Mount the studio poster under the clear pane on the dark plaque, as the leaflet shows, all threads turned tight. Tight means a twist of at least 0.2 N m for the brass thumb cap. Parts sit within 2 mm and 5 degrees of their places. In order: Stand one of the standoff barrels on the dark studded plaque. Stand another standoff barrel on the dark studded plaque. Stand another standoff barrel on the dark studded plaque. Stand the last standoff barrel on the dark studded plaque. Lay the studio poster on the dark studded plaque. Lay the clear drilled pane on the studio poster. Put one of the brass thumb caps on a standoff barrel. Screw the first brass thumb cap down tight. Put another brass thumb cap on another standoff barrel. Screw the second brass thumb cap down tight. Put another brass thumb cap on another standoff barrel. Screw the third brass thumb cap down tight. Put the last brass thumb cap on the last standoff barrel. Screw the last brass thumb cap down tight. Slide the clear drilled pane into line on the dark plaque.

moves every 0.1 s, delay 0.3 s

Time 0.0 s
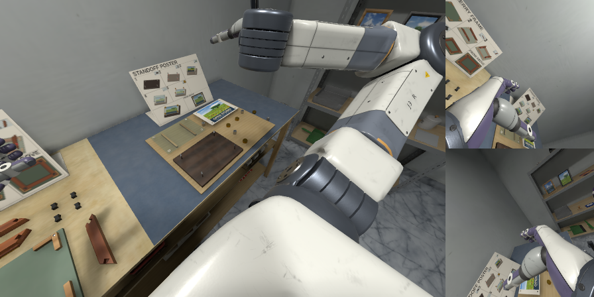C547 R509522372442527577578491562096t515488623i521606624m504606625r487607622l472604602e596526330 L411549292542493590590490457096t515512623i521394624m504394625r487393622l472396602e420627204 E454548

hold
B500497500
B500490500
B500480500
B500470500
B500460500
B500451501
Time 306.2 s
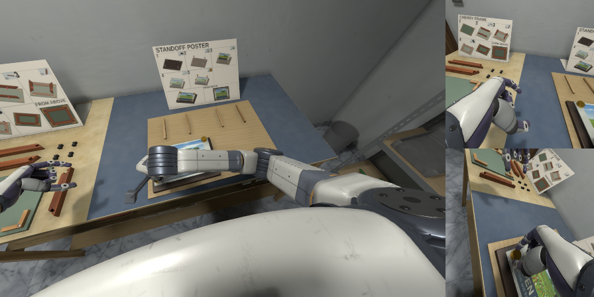C556 R440631305499600500413500550011t514528624i517563626m507544569r490542562l478541556e537612310 L379611298548577542566500425038t511491624i521412625m505464572r491466563l480465559e370528192 E485556

Rt497497500i504503500
Rt491500500i510500500
Rt486504500i514496500
Rt486507500i512493500
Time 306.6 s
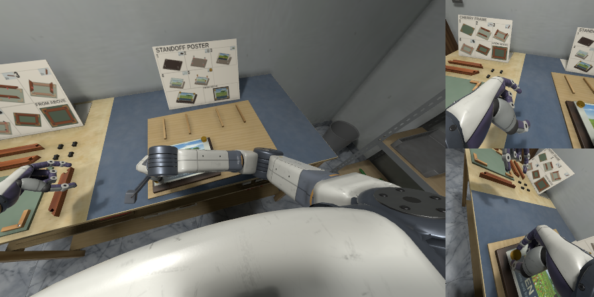C556 R440631304499600500413500550016t516525625i515566626m507544569r490542562l478541556e537612310 L379611298548577542566500425038t511491624i521412625m505464572r491466563l480465559e369528192 E485556

Rt493508499i506492499
Rt502510499i499491498
Rt507511499i494489497
Rt509507500
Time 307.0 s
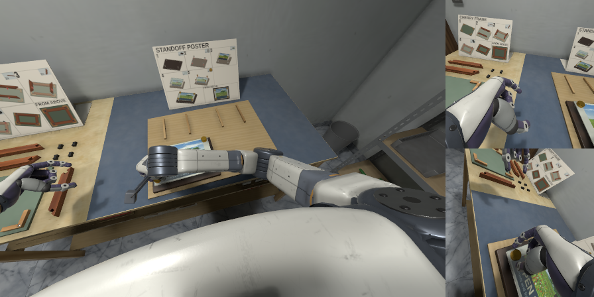C556 R440631304499600500413500550010t501528625i530562627m507544569r490542562l478541556e537612310 L379611298548577542566500425038t511491624i521412625m505464572r491466563l480465559e369528192 E485556

hold
Rt509505499i495493497
Rt509505499i494493498
Rt510506498i493493497
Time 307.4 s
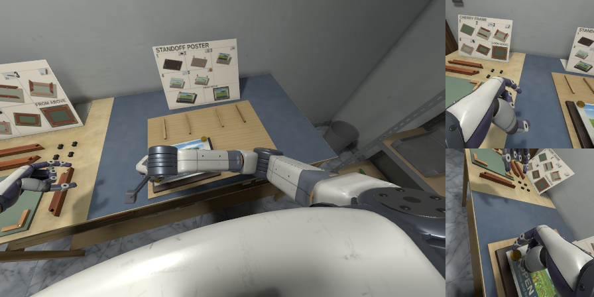C556 R439631304499600500413500550003t502533624i528558626m507544569r490542562l478541556e537612310 L379611298548577542566500425038t511491624i521412625m505464572r491466563l480465559e370528192 E485556

Rt511507498i493493497
Rt511508498i494492497
Rt510509497i495491497
Rt508510497i496490497
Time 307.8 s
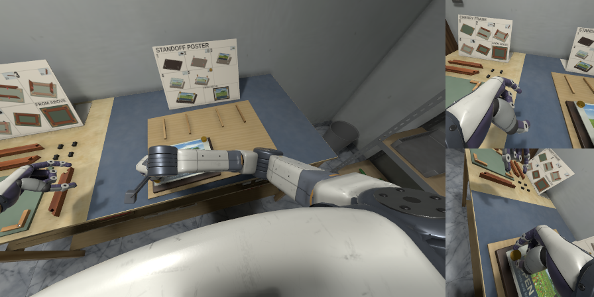C556 R439631304499600500413500549008t507530625i524561627m507544569r490542562l478541556e537612310 L379611298548577542566500425038t511491624i521412625m505464572r491466563l480465559e370528192 E485556

Rt504500499i496500499
Rt502498500i498502500
Rt501496500i499504500
Rt499497500i502503500
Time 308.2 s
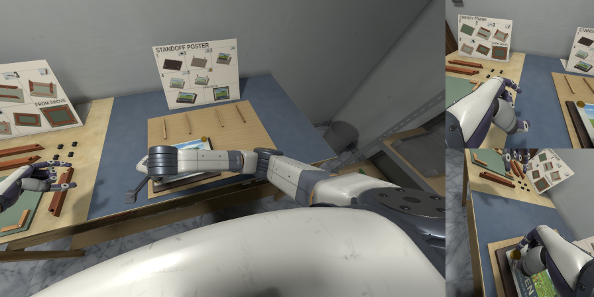C556 R440631305499600500413500550011t515528625i516563626m507544569r490542562l478541556e537612310 L379611298548577542566500425038t511491624i521412625m505464572r491466563l480465559e370528192 E485556

Rt493499500i507501500
Rt487503500i512498500
Rt485506500i514494500
Rt490507500i509493500
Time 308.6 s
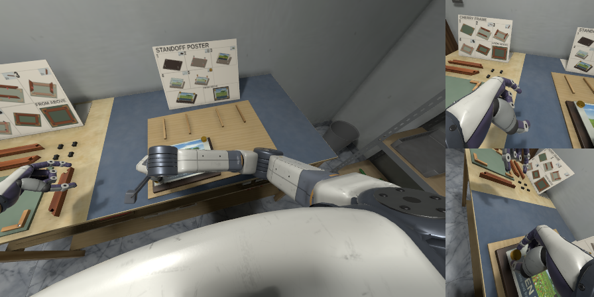C556 R440631305499600500413500550016t515524625i516566626m507544569r490542562l478541556e537612310 L379611298548577542566500425038t511491624i521412625m505464572r491466563l480465559e369528192 E485556

Rt498509500i502492499
Rt506510499i496490498
Rt508511499i494489497
Rt509506499i495492498
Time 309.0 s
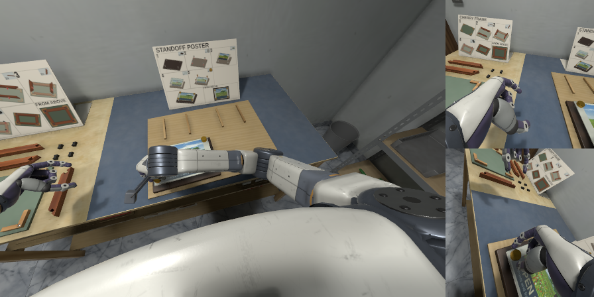C556 R440631305499600500413500550008t500530625i531561626m507544569r490542562l478541556e537612310 L379611298548577542566500425038t511491624i521412625m505464572r491466563l480465559e370528192 E485556

Ri495493497
Rt509505499i494493497
Rt510506499i494493497
Rt511506498i493493497
Rt512507498i494492497
